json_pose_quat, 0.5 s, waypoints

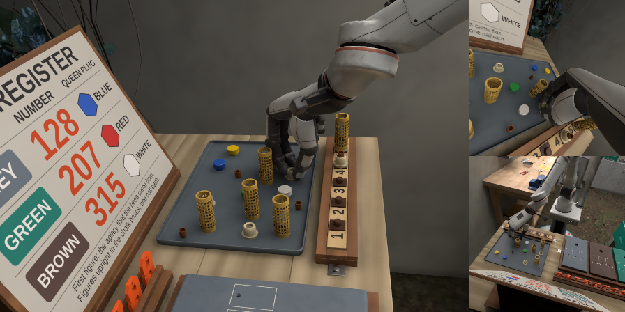R 618 -203 28, 4 -3 -100, 75 -66 5, 6, tips 22 54 175, 34 83 178, 9 80 177, -14 57 89, -30 56 81. Camera 479 542 498, 28 -82 -50, -96 -27 -9
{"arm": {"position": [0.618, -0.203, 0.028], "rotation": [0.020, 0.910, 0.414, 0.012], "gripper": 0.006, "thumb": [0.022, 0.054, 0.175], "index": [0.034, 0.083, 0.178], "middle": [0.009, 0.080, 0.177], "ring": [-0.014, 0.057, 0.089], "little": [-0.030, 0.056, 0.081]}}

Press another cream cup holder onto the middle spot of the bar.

{"arm": {"position": [0.618, -0.203, 0.034], "gripper": 0.000, "thumb": [0.023, 0.073, 0.169], "index": [0.031, 0.071, 0.174], "middle": [0.008, 0.070, 0.173], "ring": [-0.015, 0.058, 0.081], "little": [-0.030, 0.058, 0.075]}}
